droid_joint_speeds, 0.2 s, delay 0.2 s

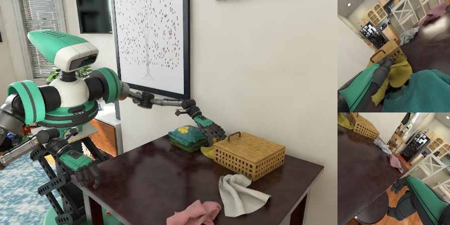R joints 24 48 -10 134 40 -74 20, 502 -190 822, 17 5 -98, 92 35 18, 43, tips 15 18 125, 24 76 125, 6 76 126, -10 41 66, -22 39 60. L joints 12 60 9 99 67 -47 -8, 579 446 777, 24 -3 -97, -96 16 -24, 30, tips 55 -104 74, 27 -144 96, 5 -154 102, -18 -145 97, -40 -122 85. Torso joints 140. Camera 1264 -603 1352, -63 71 -32, 75 66 -3

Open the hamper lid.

[0.00, 0.00, 0.00, 0.00, 0.00, 0.00, 0.00, 0.55, 0.000, 0.000, 0.000, 0.000, 0.000, 0.000, 0.000, 0.000, 0.000, 0.000, 0.000, 0.000, 0.000, 0.000, 0.000, 0.05, -0.01, -0.05, -0.04, 0.02, 0.00, -0.04, 0.68, 0.000, 0.000, 0.000, 0.000, 0.000, 0.000, 0.000, 0.000, 0.000, 0.000, 0.000, 0.000, 0.000, 0.000, 0.000, 0.000]
